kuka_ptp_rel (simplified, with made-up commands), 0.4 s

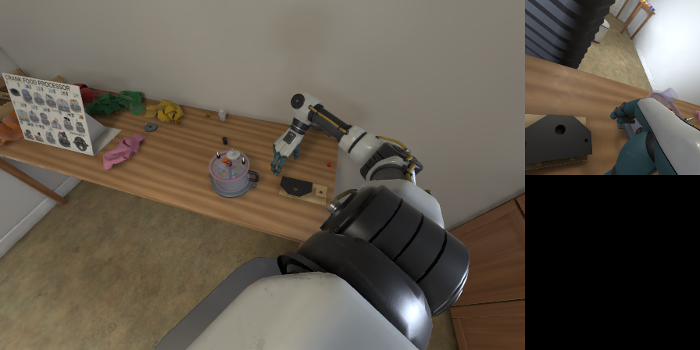R joints 6 61 86 97 -95 -89, 347 -463 103, 0 0 -100, 2 100 0, 91, tips 15 -6 124, 23 99 126, 7 99 125, -10 40 66, -22 39 60. Torso joints 456. Base. Head -43 53. Camera 45 -57 690, 44 -41 -80, -68 -73 0

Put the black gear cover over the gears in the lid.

PTP_REL {A1 -2.49, A2 -0.47, A3 2.15, A4 -1.60, A5 -7.33, A6 -12.72}
GRIP(90.4)
